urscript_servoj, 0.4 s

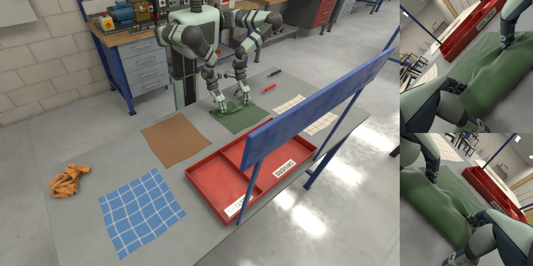R joints 110 8 43 130 53 43 27, 386 -77 30, -6 10 -99, 100 -1 -6, 81, tips 12 -11 103, 18 88 105, 3 89 106, -10 90 103. L joints 102 18 52 126 56 44 14, 399 71 23, -7 -11 -99, -100 2 7, 81, tips 12 10 103, 18 -87 105, 4 -89 105, -11 -90 102. Torso joints 783. Base. Camera 1077 -709 770, -57 40 -72, 59 81 -1
servoj([1.9132, 0.1392, 0.7547, 2.2748, 0.9274, 0.7437, 0.4712]) # right
rq_move(0) # right
set_thumb([0.012, -0.011, 0.103]) # right
set_index([0.018, 0.088, 0.105]) # right
set_middle([0.003, 0.089, 0.106]) # right
set_ring([-0.010, 0.090, 0.103]) # right
servoj([1.7731, 0.3084, 0.9038, 2.2066, 0.9787, 0.7651, 0.2397]) # left
rq_move(0) # left
set_thumb([0.012, 0.010, 0.103]) # left
set_index([0.018, -0.087, 0.105]) # left
set_middle([0.004, -0.089, 0.105]) # left
set_ring([-0.011, -0.090, 0.102]) # left
set_torso([0.783])
set_base([0.000, 0.000, 0.0000])

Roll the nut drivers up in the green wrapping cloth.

servoj([1.9011, 0.1657, 0.7406, 2.2359, 0.8805, 0.7389, 0.3942]) # right
set_thumb([0.012, -0.010, 0.104]) # right
set_index([0.018, 0.089, 0.105]) # right
set_thumb([0.012, 0.010, 0.104]) # left
set_index([0.018, -0.089, 0.105]) # left
set_middle([0.004, -0.090, 0.106]) # left
